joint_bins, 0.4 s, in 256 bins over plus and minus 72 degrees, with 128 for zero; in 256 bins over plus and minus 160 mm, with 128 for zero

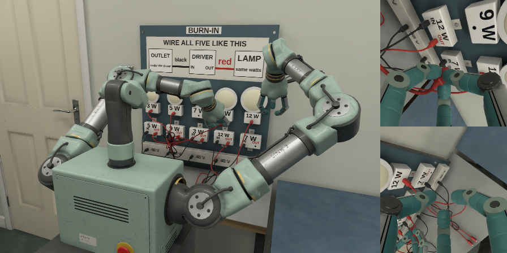R joints 150 51 -110 93 -109 109 3, 503 -327 373, 56 1 -83, -83 -2 -56, 23, tips 0 -19 147, 17 10 146, -17 10 147. L joints 131 -1 -99 91 -124 86 78, 544 -131 288, 75 -15 -64, 66 16 74, 5, tips 0 7 143, 12 -4 145, -11 -5 145. Torso joints 197. Base. Camera -505 -367 583, 91 32 -28, 34 -94 2

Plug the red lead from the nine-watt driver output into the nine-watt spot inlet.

128 128 128 128 128 128 128 41 128 128 128 128 128 128 128 128 128 122 128 124 116 125 120 124 9 128 128 128 128 128 128 128 128 128 128 128 128 128
